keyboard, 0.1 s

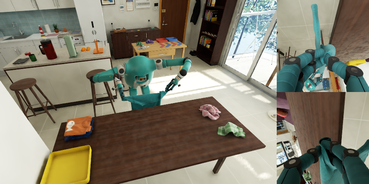R -185 836 1097, 29 61 -74, -12 79 61, 0, tips 0 -7 147, 12 4 148, -12 5 148. L 257 833 1191, -67 70 -26, 20 -17 -96, 0, tips 0 7 146, 12 -5 146, -12 -3 148. Base. Camera 959, -3 58 82, 100 5 0

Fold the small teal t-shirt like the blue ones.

-
